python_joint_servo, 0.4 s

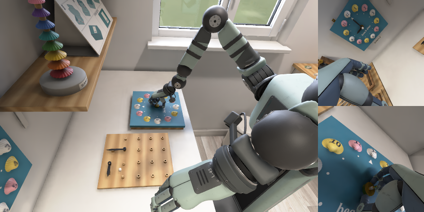R joints 140 22 -14 123 7 24 5, 451 -377 33, 0 5 -100, 86 -51 -3, 16, tips 14 20 91, 14 59 92, 5 36 62, -8 34 55. L joints 151 32 56 96 67 -18 -29, 527 194 334, 0 0 -100, -100 0 0, 81, tips 13 10 103, 18 -89 104, 3 -89 105, -11 -90 102. Torso joints 671. Base. Camera 615 303 672, -19 -72 -67, -98 19 7
right.servo_j([2.438, 0.385, -0.252, 2.149, 0.123, 0.412, 0.091])
right.gripper.move(0.016)
right.move_thumb(0.014, 0.020, 0.091)
right.move_index(0.014, 0.059, 0.092)
right.move_middle(0.005, 0.036, 0.062)
right.move_ring(-0.008, 0.034, 0.055)
left.servo_j([2.638, 0.565, 0.977, 1.682, 1.176, -0.312, -0.498])
left.gripper.move(0.081)
left.move_thumb(0.013, 0.010, 0.103)
left.move_index(0.018, -0.089, 0.104)
left.move_middle(0.003, -0.089, 0.105)
left.move_ring(-0.011, -0.090, 0.102)
torso.move(0.671)
base.move(0.000, 0.000, 0.000)

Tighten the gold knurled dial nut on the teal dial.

right.servo_j([2.475, 0.620, -0.458, 1.986, -0.430, 0.058, -0.933])
right.move_thumb(0.014, 0.019, 0.091)
right.move_index(0.014, 0.060, 0.092)
left.servo_j([2.637, 0.564, 0.976, 1.679, 1.175, -0.312, -0.499])
